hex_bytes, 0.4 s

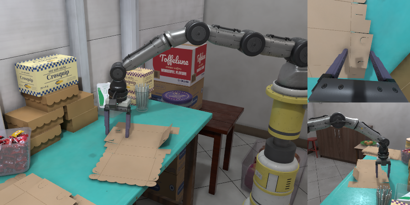R -133 494 921, -6 100 1, -98 -6 18, 66. Camera 510, 0 37 93, 100 -1 0

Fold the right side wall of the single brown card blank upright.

7F07B678C4E07EC80442D
